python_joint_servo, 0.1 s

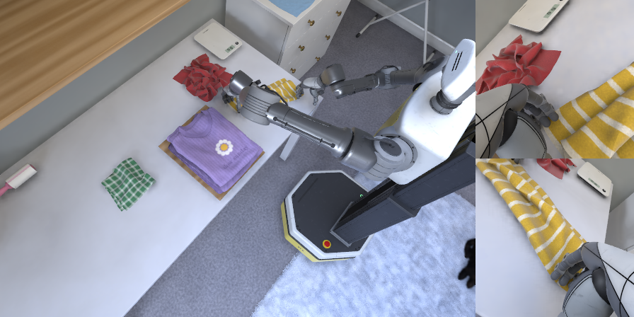R joints 21 34 -51 127 16 -98 66, 500 -140 27, -25 1 -97, 97 -2 -25, 72, tips 11 7 134, 25 95 135, 7 95 135, -11 95 131. L joints 89 36 -121 85 75 -30 62, 734 136 29, -30 9 -95, -90 31 31, 73, tips 11 -7 134, 25 -96 135, 7 -95 135, -12 -95 131. Torso joints 713. Base. Camera 258 818 1250, 21 -36 -91, -75 -66 9
right.servo_j([0.358, 0.594, -0.885, 2.218, 0.279, -1.705, 1.144])
right.gripper.move(0.072)
right.move_thumb(0.011, 0.007, 0.134)
right.move_index(0.025, 0.095, 0.135)
right.move_middle(0.007, 0.095, 0.135)
right.move_ring(-0.011, 0.095, 0.131)
left.servo_j([1.555, 0.635, -2.117, 1.481, 1.316, -0.523, 1.081])
left.gripper.move(0.073)
left.move_thumb(0.011, -0.007, 0.134)
left.move_index(0.025, -0.096, 0.135)
left.move_middle(0.007, -0.095, 0.135)
left.move_ring(-0.012, -0.095, 0.131)
torso.move(0.713)
base.move(0.000, 0.000, 0.000)

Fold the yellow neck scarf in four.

right.servo_j([0.357, 0.593, -0.885, 2.218, 0.286, -1.708, 1.144])
right.move_thumb(0.012, 0.007, 0.134)
right.move_index(0.025, 0.095, 0.136)
left.servo_j([1.555, 0.628, -2.118, 1.479, 1.327, -0.530, 1.074])
left.gripper.move(0.076)
left.move_thumb(0.012, -0.007, 0.134)
left.move_index(0.024, -0.100, 0.135)
left.move_middle(0.006, -0.096, 0.136)
